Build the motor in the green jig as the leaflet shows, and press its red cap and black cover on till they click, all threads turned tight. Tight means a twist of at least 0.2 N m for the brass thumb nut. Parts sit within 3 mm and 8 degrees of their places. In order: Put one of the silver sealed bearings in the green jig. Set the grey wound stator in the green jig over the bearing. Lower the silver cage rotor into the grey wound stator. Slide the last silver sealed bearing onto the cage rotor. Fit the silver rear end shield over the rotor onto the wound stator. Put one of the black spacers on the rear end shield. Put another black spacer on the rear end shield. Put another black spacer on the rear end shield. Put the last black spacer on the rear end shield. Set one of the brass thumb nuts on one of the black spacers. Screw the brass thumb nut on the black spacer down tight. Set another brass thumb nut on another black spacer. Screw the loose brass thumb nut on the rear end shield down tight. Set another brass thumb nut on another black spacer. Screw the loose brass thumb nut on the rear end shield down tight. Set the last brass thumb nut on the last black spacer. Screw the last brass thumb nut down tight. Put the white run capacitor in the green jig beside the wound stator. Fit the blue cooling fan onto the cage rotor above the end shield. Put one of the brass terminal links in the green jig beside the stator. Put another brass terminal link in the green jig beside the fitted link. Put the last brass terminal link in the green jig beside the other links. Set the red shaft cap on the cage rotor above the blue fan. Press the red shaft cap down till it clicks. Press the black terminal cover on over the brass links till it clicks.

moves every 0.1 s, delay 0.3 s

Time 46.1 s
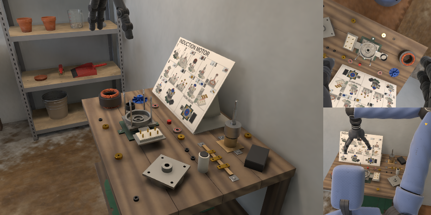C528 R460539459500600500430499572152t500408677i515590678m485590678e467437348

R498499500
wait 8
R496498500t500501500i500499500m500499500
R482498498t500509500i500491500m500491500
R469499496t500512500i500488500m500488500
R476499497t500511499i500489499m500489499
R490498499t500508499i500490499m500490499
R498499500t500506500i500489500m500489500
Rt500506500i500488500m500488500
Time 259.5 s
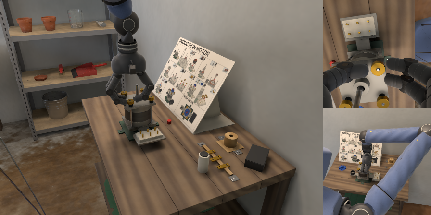C528 R474598447500600500402500480026t500475659i515524660m485523660e475474346

Ri500495500m500495500
R498501501t500499500i500495500m500495500e500500500
R497500501i500495500m500495500
R497499500500503500500i500500499m500495500
R498499500500516500500m500495500
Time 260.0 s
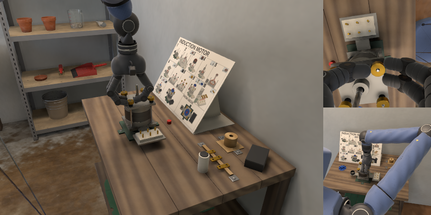C528 R474599447500600500402500480018t500478659i515519660m485519660e475475346

R499500501500530500500m500498500
R499500501499536500500t500508497i500493498m500496498e504508498
R499499500499538500500t500515492i500488495m500491494
R498499500500538500500t500520489i500484492m500486491e502506497
R498499500500537499500t500518490i500486493
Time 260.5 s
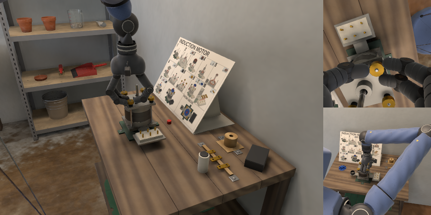C528 R473600447500600500400500504017t500476659i515518660m485514660e475476345

R497498501500537499500i500486493m500487493
R497498501500538500500t500517491e503508497
R497499501500538500500i500486493
R497499501500535500500
R497499502500522500500
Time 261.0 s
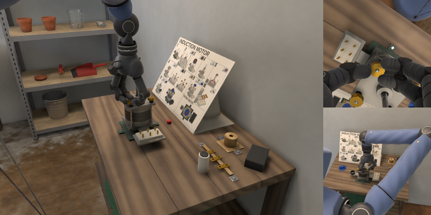C528 R474600447500600500428500569011t500479658i515515659m485512659e477479345

R497499502
hold
hold
hold
hold
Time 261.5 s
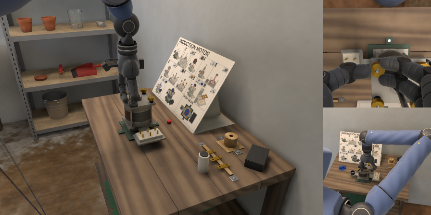C528 R474600446500600500468500595012t500479658i515514660m485513660e478481344

hold
R498498502t500509496i500493497m500492497
Rt500501500i500499500m500499500
Rt500498500i500501500m500501500
R498498502t500498499i500503499m500503499
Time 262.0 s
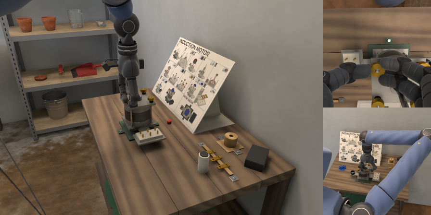C528 R474600446500600500468500595012t500479658i515514660m485513660e478482344

R499496500500494500500t500497499i500504499m500504499
R499494499500486500500t500496500i500508499m500508499e497494497
R499494499500472499500i500507500m500508500e496492498
R499496501500459500500t500501501m500505501e497494499
R500498501500454500500e497495500
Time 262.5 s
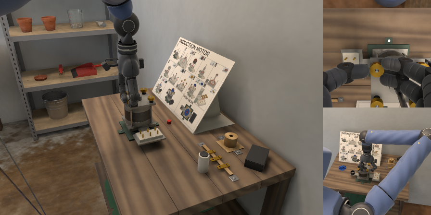C528 R473599447499600500465500594018t500476658i515516660m485516660e478481344

R500499501500453500500
R499501501500456500500e499496501
R499502501500459500500
R499502501500471500500
R498501501500487500500
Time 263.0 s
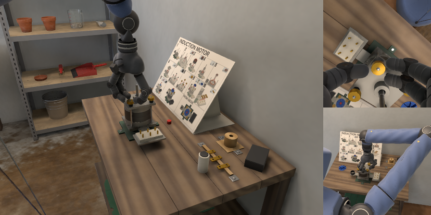C528 R474598446500600500411500546026t500475659i515523660m485523660e475477344

hold
hold
Rt500502500m500499500
R499500501t500507500i500495500m500495500
R499501501t500506500m500495500
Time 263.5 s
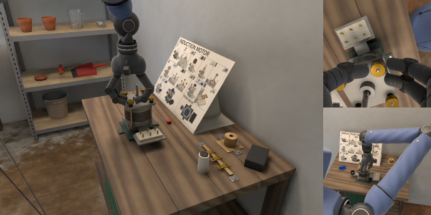C528 R474599446500600500400500504025t500475659i515523660m485523660e475476345

Rt500501500m500495500
R498500500500502500500t500498500i500495501m500495500
R498500500500508500500m500500499e500502498
R498500500500515500500i500495500
R499499501500518500500t500507496i500496497m500494497
R499499501500519500500t500513493i500493495m500489495
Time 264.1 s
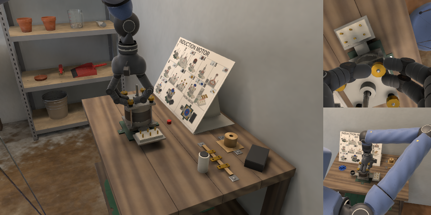C528 R474600446500600500400500505017t500479659i515518660m485518661e475476345

R499499501500519500500t500515492i500491494m500487495
R499498501500518500500t500515492i500490494m500487494e501502499
R499498501500518499500t500515491i500489494m500485493
R499498502499518499500
R499498502499514500500t500516491i500489494m500483492
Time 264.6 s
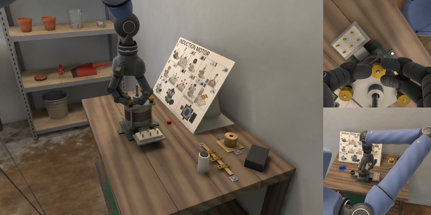C528 R474600446500600500407499537012t500481657i515514659m485517659e476478344

R499499501500499500500
hold
hold
hold
hold
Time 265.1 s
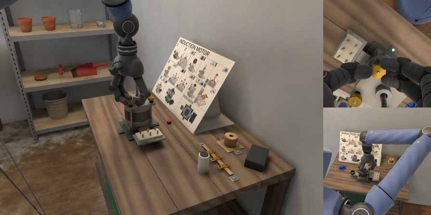C528 R474600446500600500417500556011t500481657i515513659m485518660e476478344

Rt500515493i500490495m500484493
R499498501t500507497i500495498m500492497
Rt500499500i500501500m500499500
R499497501t500498500i500502500m500501500
R499492501t500497499i500503499m500502499
R500485501t500496500i500504499m500503499
R503476499500499500500t500491501i500513498m500508499
R508474494500496500500t500488501i500518498m500513499e491487488
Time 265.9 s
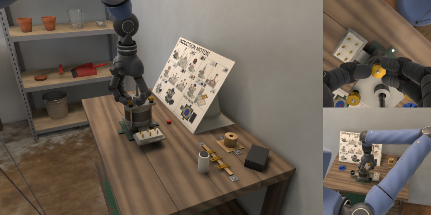C528 R474599446500600500416500554015t500479658i515514660m485519661e476478344

R520483483500490500500i500514500m500510500e491493480
R533492473500484500500e493501473
R541501467500480500500t500498501i500501501e495507472
R545507464500479500500e496510474
R545512464499478500500e497511477
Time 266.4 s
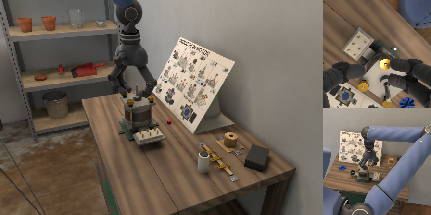C528 R479590442500600500412500547041t500468658i515532659m485531660e472473338

R544514465499478499500e498511480
R543515466500479499500e499511482
R542517465500479499500e500512485
R542519465500479499500e501513488
R541520468500480498500e502512492
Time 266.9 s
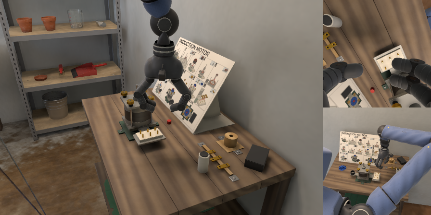C528 R504595423499600500400499509045t500465659i515533660m485532660e470478324

R535518473499483498500
R528516477499486499500
R518512486500490499500
R509507493500495498500e504513497
R502502497e503511497
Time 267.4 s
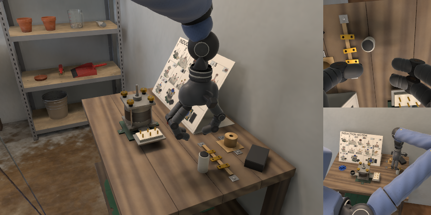C528 R527606404499600500404499471045t500465659i515533660m485533660e470483319

hold
hold
R499504502t500502499i500496500m500496500
R499510501t500503499i500495500m500495500
R499515501t500505500i500495500
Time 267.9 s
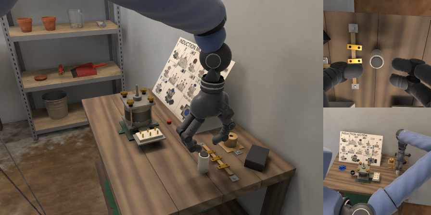C528 R532610400500600500407500462045t500465659i515533660m485533660e471487317

R499516501t500505500i500495500m500495500e507519499
R498513501t500504500i500495500m500495500e506521496
R498507500t500503500i500495500m500495500e504517496
R498502500t500503500i500495500m500495500e503510499
Rt500503500i500495500m500495500e502505500
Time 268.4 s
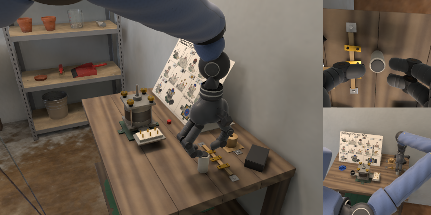C528 R533617400500600500407500462035t500470658i515527660m485527660e473492317

Rt500504500i500495500m500495500
Rt500504500i500495500m500495500
Rt500504500i500495500m500495500
Rt500499500i500495500m500500501
Ri500495500m500502500
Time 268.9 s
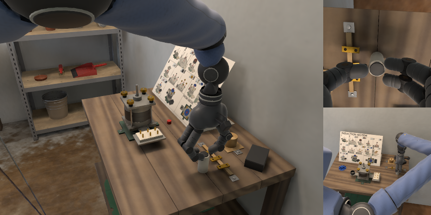C528 R532619400500600500407500462022t500475659i515520660m485520660e474496316

Rt500501500i500500499m500499500
Rt500504499i500500499m500498499
R499498501i500500499m500497499
R498491501
R497482503t500503499i500498500m500497500
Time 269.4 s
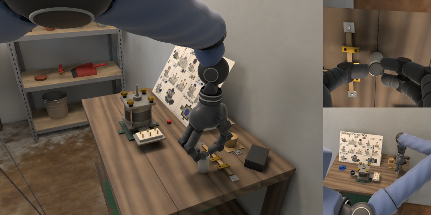C528 R532619400500600500407500462017t500476659i515514660m485518660e474496316

R492468510
R486457518m500497499
R480453526t500504498i500497499m500496498e496477512
R476454532e497475517
R473457536t500505497i500496498m500495497e498478519
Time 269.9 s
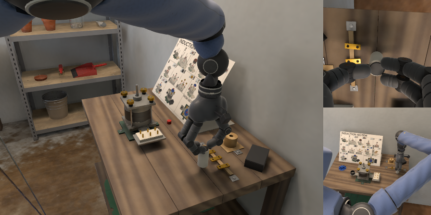C528 R531612402500600500407501462014t500478659i515515660m485516661e473492316

R471460538t500506497e498476522
R470464539e494466528
R468465542e493467530
R467468543e496477529
R466472544e492471532
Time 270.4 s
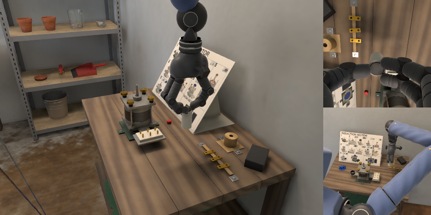C528 R518588419501600500407501462014t500478659i515514660m485516660e470478324

R466476544e491471534
R465478546e495480534
R464484547e500490534
R463489548e502494535
R463497548e505498538
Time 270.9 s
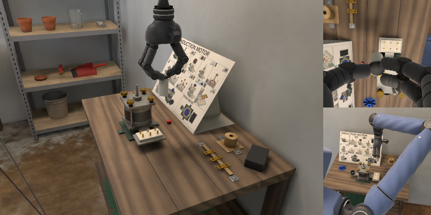C528 R500572442501600500407501462014t500478659i515514660m485516660e465459342

R463506548e507503540
R466520544e510511539
R470532538e513519537
R477543529e516525531
R483550521e518530526
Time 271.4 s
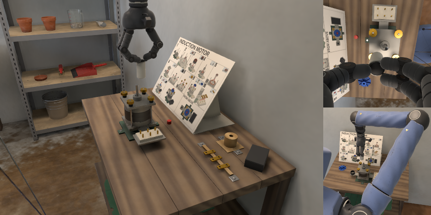C528 R480569468501600499407500462014t500478659i515514660m485516660e465455364

R490545512
R494537505e518533508
R497527501e515528502
R498518500t500505497
R498508501t500505498i500497498m500496498
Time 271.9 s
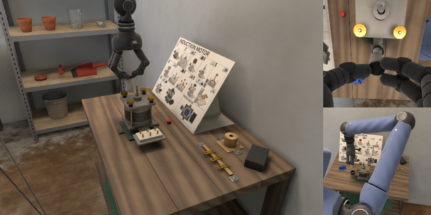C528 R469592483500600499407500462014t500478659i515514660m485516660e473467382

Rt500504498
hold
hold
hold
hold
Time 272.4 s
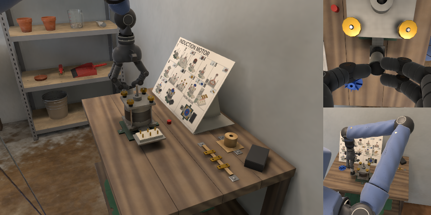C528 R468601484500600500407500462014t500478659i515514660m485516660e477475383

R499500501499500500500
R499502501498500501500
R500503501
R500504501
R499504501
R498504500
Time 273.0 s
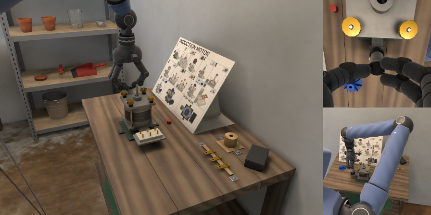C528 R468602484499600499407499462014t500478659i515514660m485516660e477475384

R499503500
R499504501
R499504501
R498504501
R498504500
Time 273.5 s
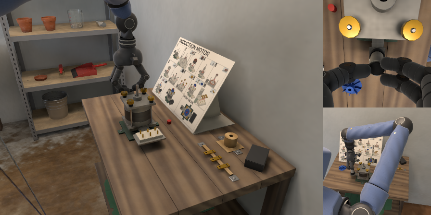C528 R469605484499600499407499462014t500478659i515514660m485516660e478477385

R499504500
R499504501
R499503501
R499503501
R499504501
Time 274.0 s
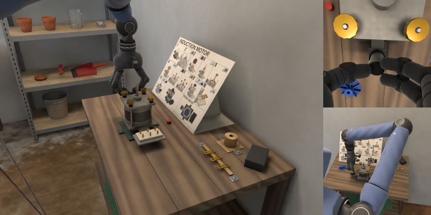C528 R469608484499600498407498462014t500478659i515514660m485516660e478479385

hold
R499499501t500505497i500497499
Rm500495498
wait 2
R499499500
hold
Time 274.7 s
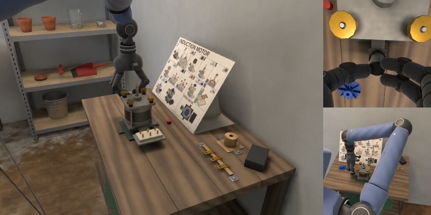C528 R469609484499600498407498462014t500478659i515514659m485516660e479480386

Rm500496498
Rt500502499i500499500m500498499
R498498501t500499500i500501500m500501500
Rt500498500i500502500m500502500
R499497501t500496500i500504500m500504500
R499493500t500495500i500505500m500505500
R499487501t500491500i500512500m500511500
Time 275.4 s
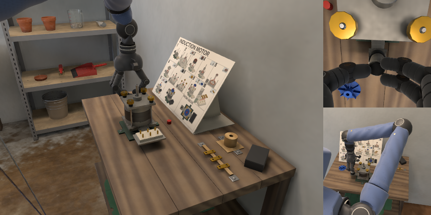C528 R468609484499600499407498462014t500478659i515514660m485516660e479480386

R500486507i500512500m500510500
R501489516t500496500
R504498531
R507509545
R508518553501499499500m500501500e497516549
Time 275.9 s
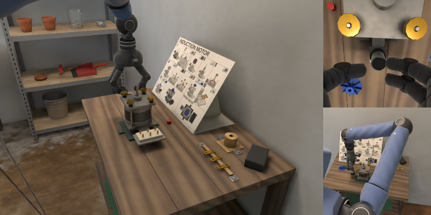C528 R469605485499600499407499462034t500469659i515525660m485526660e478478386

R508523554e496520550
R507524548e496522545
R505522540
R503516527
R501512515502500499500
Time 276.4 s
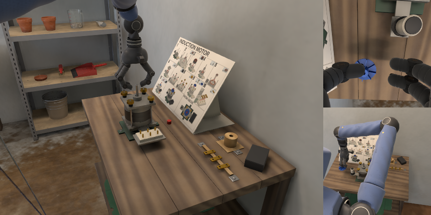C528 R473611508499600499408498462039t500468659i515529660m485530660e476484408

R500506507
R500501502501500499500
hold
hold
R499505499t500503500i500498501m500497500
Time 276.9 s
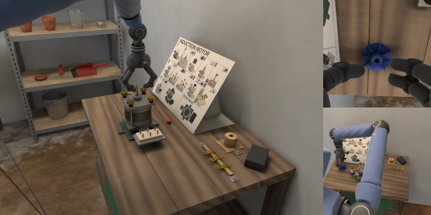C528 R475620522499600500408499462039t500468659i515529660m485530660e474491421

R499512498t500506500i500495501m500495500
R499517498i500495500m500495500
R498518499i500495500m500495500
R498514500t500502500i500494500m500495500
R499508501t500502500m500495500
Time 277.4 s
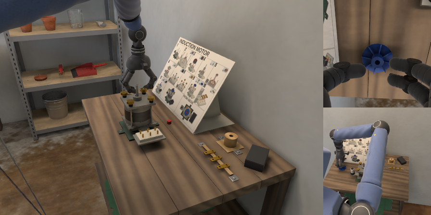C528 R475623521500600500408500462034t500471659i515528660m485528660e475493421

Rt500503500i500495500m500495500
Rt500504500i500494500m500495500
Rt500504500m500495500
Rt500504500i500494500m500495500
Rt500499500i500494500m500499500
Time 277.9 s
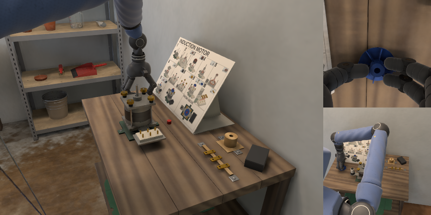C528 R475629521500600500408500462022t500476659i515520660m485520660e476498422

Rt500501499i500499499m500499499
Rt500503497i500498498m500498498
Rt500505497m500497498
Rt500504498m500498499
Rm500497499
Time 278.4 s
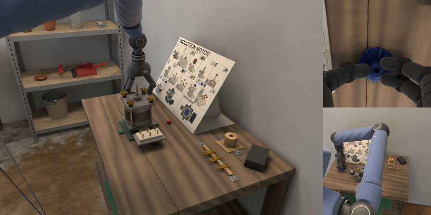C528 R475629521500600500408500462016t500477660i515514661m485517660e476498421

R498496500
R499489500
R499476498i500497498
R499462494e495476491
R500453487e495469483
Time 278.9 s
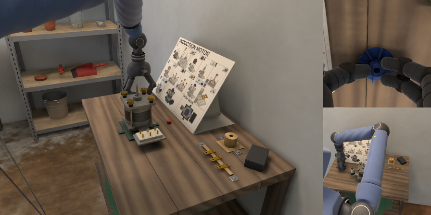C528 R475628521500600500408500462015t500478658i515515661m485517660e476497421

R500450478e497469473
R500451471e497470467
R501454464m500496498e498472462
R502459459t500504499i500496498e498475458
R501463455t500504498e498478454
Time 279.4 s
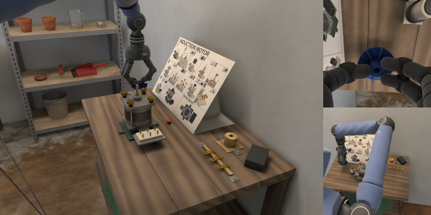C528 R475606513500600501408501462015t500478658i515515661m485517660e475483412

R501467452t500505498i500495497m500495498e498481452
R502471449e497483450
R501477448e496487449
R501481447e495491448
R501487451e496496453
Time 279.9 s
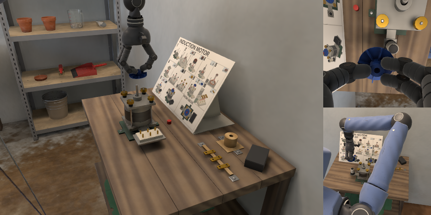C528 R477585489501600501408501462015t500479658i515515660m485517660e473468386

R501494458e497500461
R501500470e499502473
R500504483
R499505493
hold
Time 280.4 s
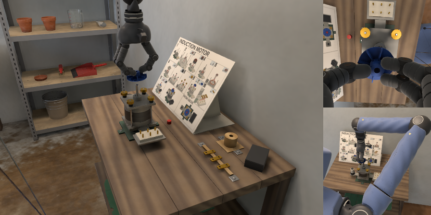C528 R478579462500600501408501462015t500479658i515515660m485517660e470464358

hold
hold
R499500500500500501500
R499503499501500502500
R500504499501500503500
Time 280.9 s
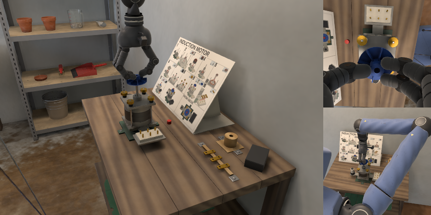C528 R478580459500600500408500462015t500479658i515515660m485517660e471464354

R499504499
R499504500
R498504501
R498504501
R499505501
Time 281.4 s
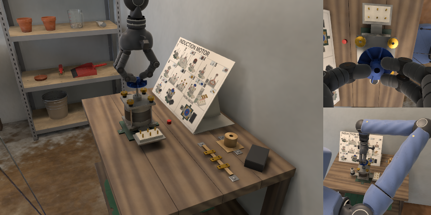C528 R478583458497600501408497461015t500479658i515515660m485517660e472467353

R499505500t500503500i500497498
R499504500i500497499m500495497
R499503501
R498504501
R498504500
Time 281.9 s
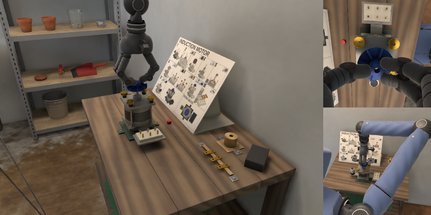C528 R478586458497600501408497462014t500479659i515514660m485517661e473469353

R499504500
R499504501
R498505501
R498505501
R499504501
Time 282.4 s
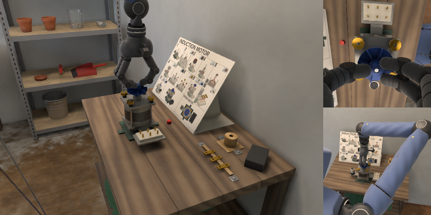C528 R478589458497600501408497462014t500478660i515513660m485517660e474470354

R499503500
hold
Rt500504498m500494497
Rt500505498
hold
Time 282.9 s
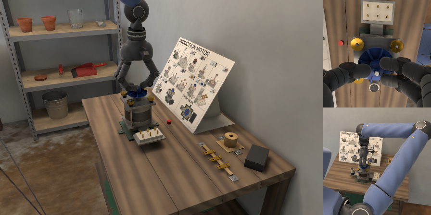C528 R478591458497600501408497462014t500478660i515513660m485517660e475472354

Rt500503499i500499500m500497499
R498499501t500501500i500499500m500499500
R498498501t500498500i500501500m500501500
Rt500497500i500503500m500503500
R499496501t500496500i500505500m500504500e498498498
R499489501t500493501i500510500m500507500e496494497
R499482500500501499500t500497499i500509500e495492495
R501478498500503499500e495492493
